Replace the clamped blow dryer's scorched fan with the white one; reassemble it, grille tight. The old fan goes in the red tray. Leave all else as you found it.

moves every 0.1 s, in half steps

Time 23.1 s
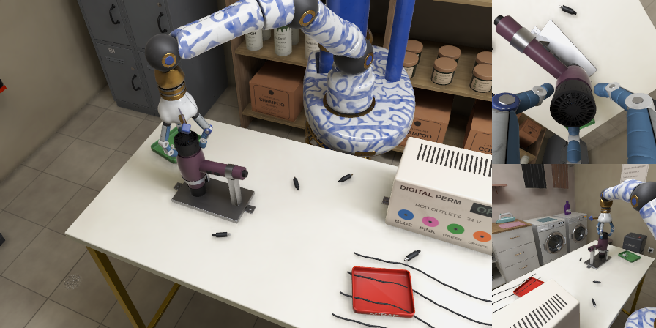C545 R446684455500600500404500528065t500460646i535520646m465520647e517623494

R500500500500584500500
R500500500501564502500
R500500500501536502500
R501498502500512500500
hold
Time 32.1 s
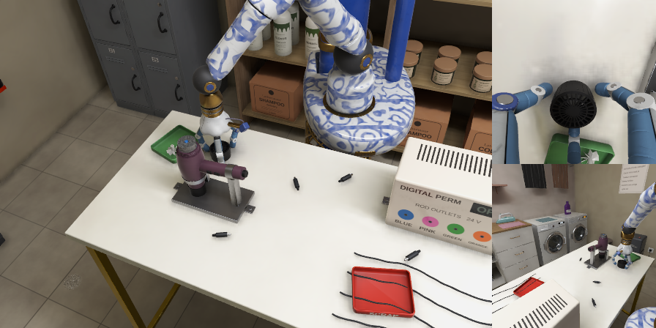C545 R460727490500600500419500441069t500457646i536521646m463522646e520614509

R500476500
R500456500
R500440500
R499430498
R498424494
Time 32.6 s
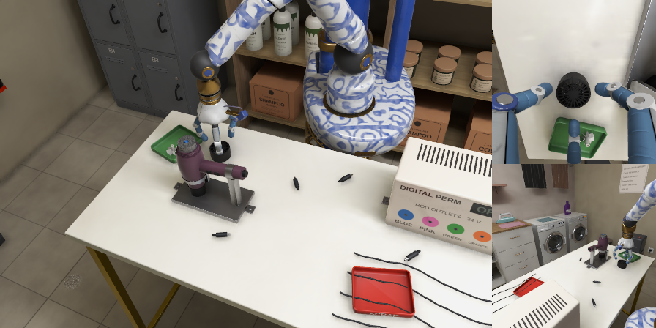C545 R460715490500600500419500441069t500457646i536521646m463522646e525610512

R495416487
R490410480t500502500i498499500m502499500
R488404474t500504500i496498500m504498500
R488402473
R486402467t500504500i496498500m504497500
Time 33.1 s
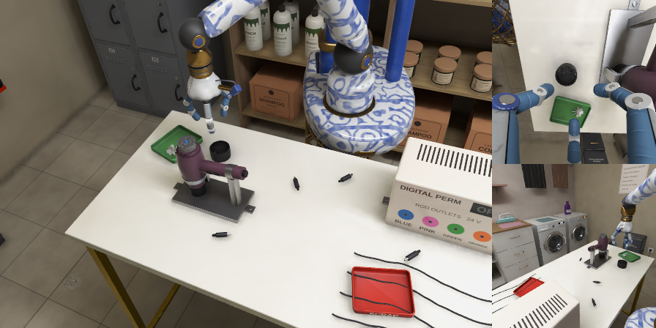C545 R458693486500600500419500441064t500460646i534520646m465521646e530607514

R483408459t500504500i497498500m504497500
R475428439t500502500i497498500
R468450420t500513497i483490495m517490495
R464476409t500501500i498499500m502499500
R464494409t500511498i487492496m513492496
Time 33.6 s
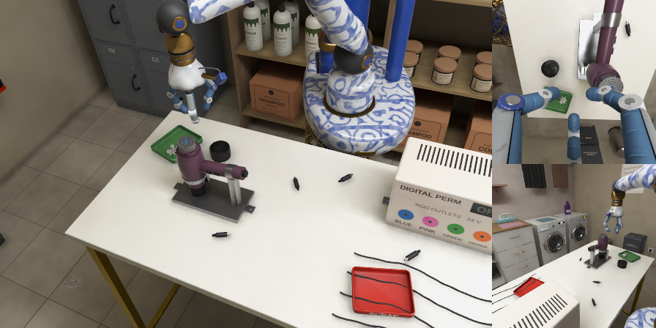C545 R453673470500600500419500441043t500469645i524514645m475514644e523613506

R469506422t500495502i508505503m493504503
R475512439i507504502
R487518464
R494522485
R499514498m498501500
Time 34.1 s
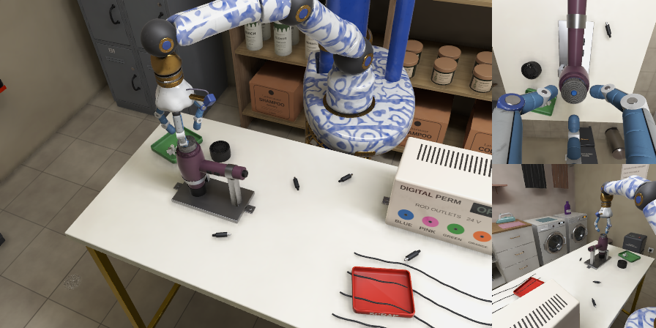C545 R447675455501600500419501441052t500465647i530517647m471517647e515623497

hold
hold
hold
hold
R500506500
R500514500
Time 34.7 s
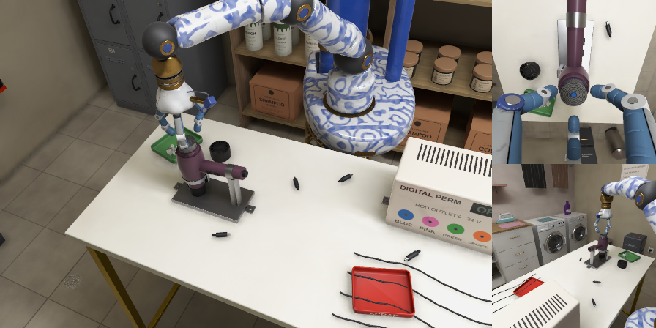C545 R447677455500600500419500441054t500465647i530517647m470517647e515623497

R500522500
R500524500
R500522500
R500518500
hold
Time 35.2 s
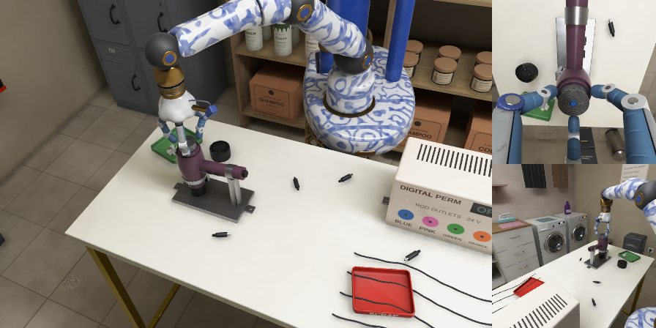C545 R447683455500600500419500441054t500465647i530517647m470517647e515622497

R500502500
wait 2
Rt500506500i495497500m505497500
Rt500510500i491495500m509495500
Rt500504499i495497499m505497499
Rt500501500i499499500m502499500
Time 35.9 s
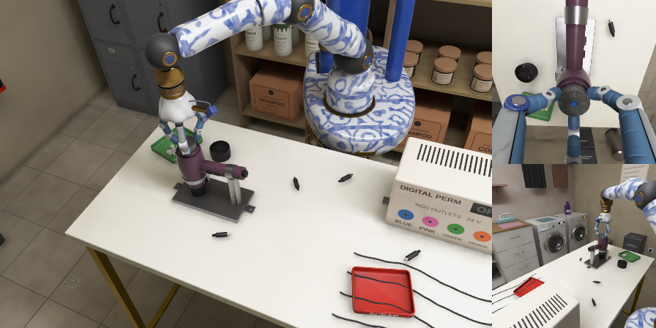C545 R447683455500600500419500441042t500471647i525514647m475514647e515622497

Rt500502499i498499499m503499499
Rt500507499i493496498m507496498
Rt500507498i492496497m508495497
hold
hold
R500490500
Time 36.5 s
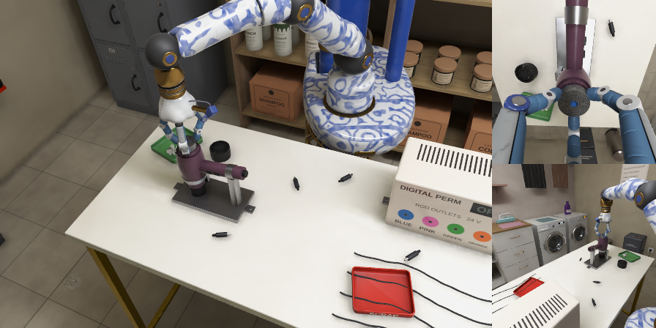C545 R447683455500600500419500441039t500473646i524514646m476514646e515622497

R501476502i494496498
R503460503
R513450506
R537460518
R564480534
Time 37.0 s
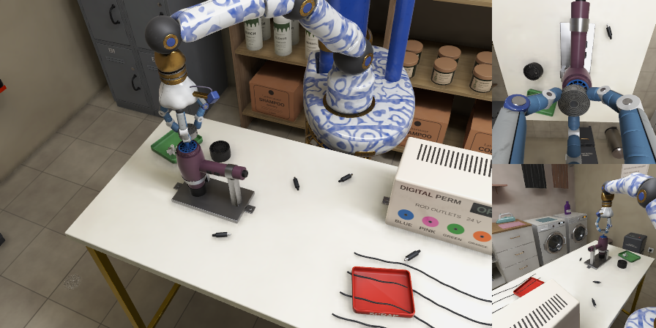C545 R450674457500600500419500441039t500473646i524514646m476514646e518619499

R584496543
R590508548
R580534543502500499500
R566562535
R546586526
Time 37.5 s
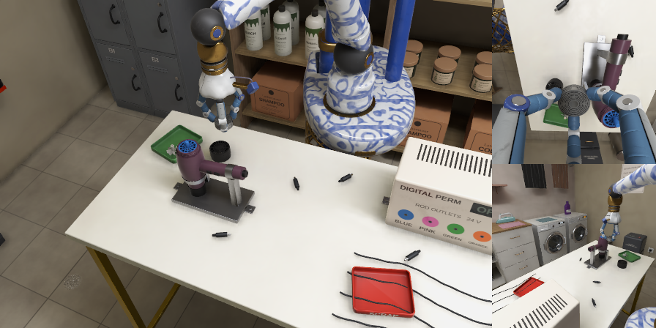C545 R471681468499600500419499441039t500473646i524514646m476514646e537605513

R532596516
R524602512
R521602511
R522600513
R521596511e478510487
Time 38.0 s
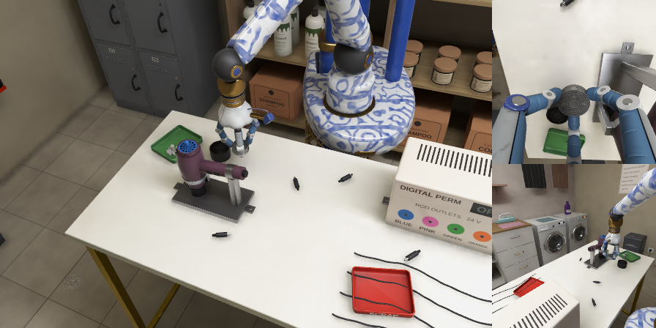C545 R478708472500600500419500441039t500473646i524514646m476514646e536606511

R516584509
R508570505
R505554502
R503538501
R501526502
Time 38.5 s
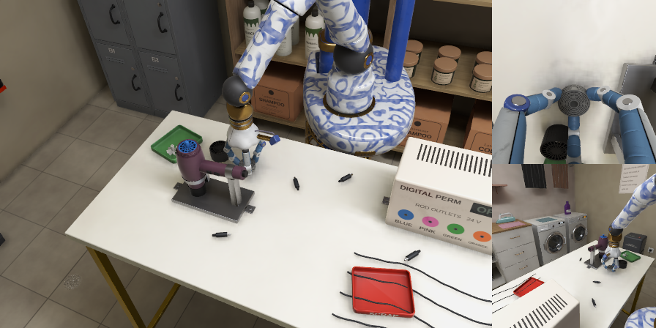C545 R480725473500600500419500441039t500473646i524514646m476514646e530610506

R500518500
R500510500
hold
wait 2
R500502500
R500504500
